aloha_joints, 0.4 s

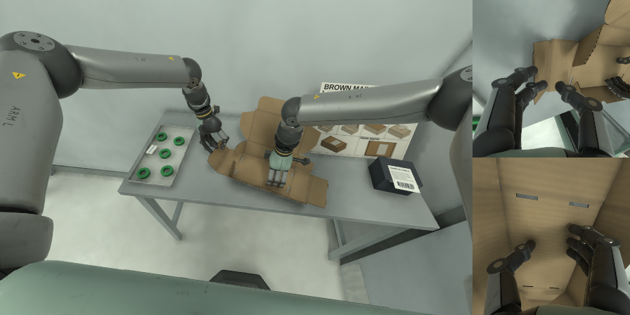R joints 101 18 -123 93 -60 10 -13, 533 -96 20, -1 2 -100, -100 6 1, 50, tips 0 -35 145, 23 35 146, 0 33 146, -23 33 146. L joints 105 25 -124 79 -54 31 -137, 606 137 83, -7 -27 -96, -25 -93 28, 12, tips 0 16 145, 23 -31 151, 0 -14 147, -23 -32 151. Torso joints 698. Base. Camera 125 11 619, 62 7 -78, 12 -99 0
[1.828, 0.444, -2.159, 1.371, -0.945, 0.534, -2.390, 0.09, 0.000, 0.016, 0.145, 0.023, -0.031, 0.151, 0.000, -0.014, 0.147, -0.023, -0.032, 0.151, 1.763, 0.317, -2.139, 1.620, -1.040, 0.172, -0.220, 0.40, 0.000, -0.035, 0.145, 0.023, 0.035, 0.146, 0.000, 0.033, 0.146, -0.023, 0.033, 0.146, 0.698, 0.000, 0.000, 0.000]

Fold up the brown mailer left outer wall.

[1.803, 0.445, -2.152, 1.372, -0.923, 0.534, -2.387, 0.09, 0.000, 0.016, 0.145, 0.023, -0.018, 0.149, 0.000, -0.013, 0.147, -0.023, -0.016, 0.150, 1.738, 0.339, -2.143, 1.644, -0.997, 0.124, -0.211, 0.41, 0.000, -0.036, 0.145, 0.023, 0.050, 0.150, 0.000, 0.033, 0.146, -0.023, 0.033, 0.146, 0.696, 0.000, 0.000, 0.000]
